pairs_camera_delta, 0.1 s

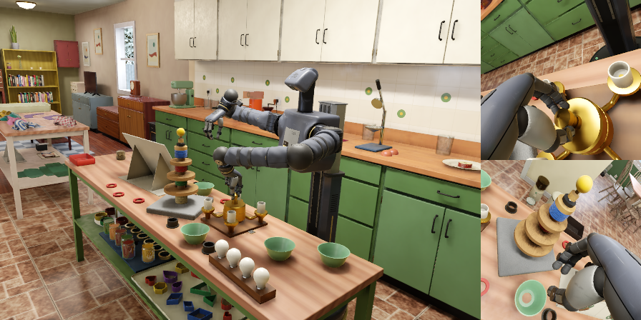R -129 -117 1763, -3 97 26, -80 12 -58, 25, tips 15 27 125, 24 66 125, 6 67 125, -10 41 66, -22 39 59. L -24 150 1522, -3 96 26, -38 23 -90, 23, tips 16 -27 124, 24 -65 125, 6 -65 126, -11 -43 56, -22 -41 51. Base. Camera 663, 3 -97 -26

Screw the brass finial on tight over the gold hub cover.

R: position x=+0 y=+0 z=+0 grip=-1 thumb thumb_x=+0 thumb_y=+0 thumb_z=+0 index index_x=+0 index_y=+0 index_z=+0 middle middle_x=+0 middle_y=+0 middle_z=+0 ring ring_x=+0 ring_y=+0 ring_z=+0 little little_x=+0 little_y=+0 little_z=+0 | L: position x=+0 y=+0 z=+0 rotation rx=-0.4 ry=+4.4 rz=+1.2 grip=-1 thumb thumb_x=+0 thumb_y=+0 thumb_z=+0 index index_x=+0 index_y=-2 index_z=+0 middle middle_x=+0 middle_y=-1 middle_z=+0 ring ring_x=+0 ring_y=+0 ring_z=+0 little little_x=+1 little_y=+1 little_z=+0
